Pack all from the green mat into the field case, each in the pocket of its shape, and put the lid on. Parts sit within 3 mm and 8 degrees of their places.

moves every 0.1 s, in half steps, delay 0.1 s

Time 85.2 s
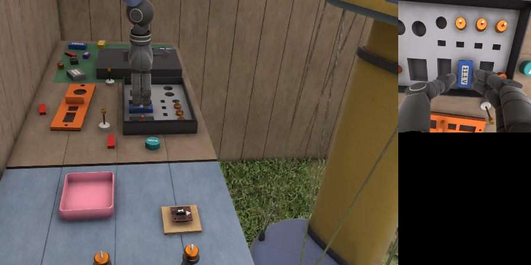C531 R466638519499600500517500401037t500470677i515529678m485530678e473499612

R502496499
hold
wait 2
R502498501t500506499i500495500m500496500
hold
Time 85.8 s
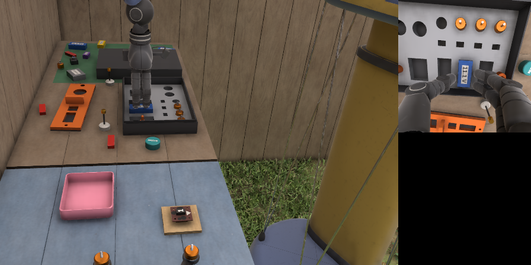C531 R466638519499600500516500401035t500471677i515528678m485529678e473499612

Rt500506499i500495500m500496500
Rt500505500i500495500m500496500
Rt500504500i500495500m500496500
Rt500504500i500495500m500496500
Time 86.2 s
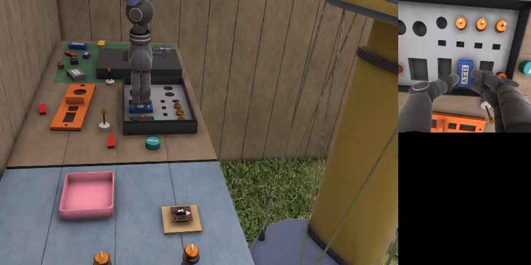C531 R466638519499600500516500401022t500478676i515522678m485524678e473499612

Rt500504500i500495500m500496500
Rt500504500i500495500m500496500
Rt500504500i500495500m500496500
Rt500504500i500495500m500496500
